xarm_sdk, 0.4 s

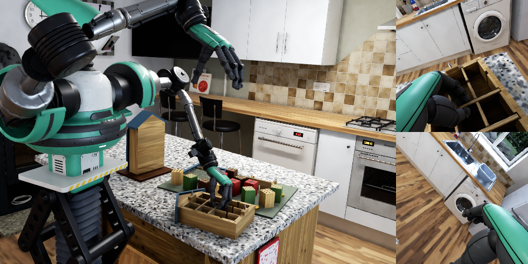R 431 8 525, 0 0 -100, 100 0 0, 96, tips 15 -12 123, 21 106 124, 4 106 125, -13 107 122, -28 104 102. L 328 305 60, 1 -29 -96, -100 3 -2, 6, tips 15 -38 125, 24 -59 125, 6 -59 126, -10 -42 56, -22 -42 51. Base. Camera 797 -815 608, -43 87 -23, 89 45 5
right.set_servo_cartesian([430.9, 7.6, 525.4, -179.8, 0.1, 90.0])
right.set_gripper_position(850)
right.move_thumb(14.9, -12.0, 123.1)
right.move_index(21.1, 105.6, 124.2)
right.move_middle(3.9, 106.3, 125.3)
right.move_ring(-12.6, 106.7, 121.6)
right.move_little(-28.2, 104.4, 102.2)
left.set_servo_cartesian([328.4, 304.9, 60.1, -178.5, -17.1, -92.2])
left.set_gripper_position(49)
left.move_thumb(14.6, -38.0, 125.0)
left.move_index(24.3, -58.6, 125.2)
left.move_middle(6.3, -58.5, 125.9)
left.move_ring(-9.6, -41.7, 56.1)
left.move_little(-21.7, -41.7, 50.7)
base.move(0.0, 0.0, 0.0)

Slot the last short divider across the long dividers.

right.set_servo_cartesian([430.7, 7.3, 525.6, -179.8, 0.1, 90.0])
left.set_servo_cartesian([376.3, 328.6, 113.4, -180.0, -15.1, -78.6])
left.set_gripper_position(124)
left.move_thumb(14.6, -32.1, 124.0)
left.move_index(24.3, -61.6, 125.2)
left.move_middle(6.4, -61.5, 125.2)
left.move_ring(-9.6, -40.4, 61.8)
left.move_little(-21.8, -40.1, 54.6)
base.move(0.1, 0.1, 0.0)
